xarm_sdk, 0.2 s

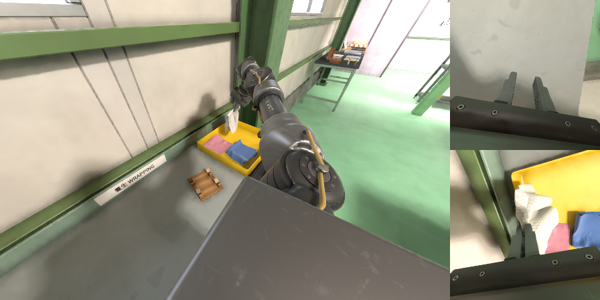R 499 -823 195, 42 -1 -91, -90 7 -42, 3. L 394 387 182, 0 0 -100, 47 88 0, 31. Base. Head -58 42. Camera 95 -71 624, 39 -63 -67, -85 -53 0
right.set_servo_cartesian([499.4, -822.6, 195.1, -155.0, 1.0, -93.7])
right.set_gripper_position(23)
left.set_servo_cartesian([394.2, 386.6, 182.1, 179.7, 0.2, 151.9])
left.set_gripper_position(237)
base.move(0.0, 0.0, 0.0)
head.move(-58.0, 41.9)

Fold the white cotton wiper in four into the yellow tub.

right.set_servo_cartesian([499.5, -822.7, 195.2, -154.9, 1.1, -93.8])
right.set_gripper_position(5)
left.set_servo_cartesian([394.3, 386.7, 182.0, 179.8, 0.2, 151.9])
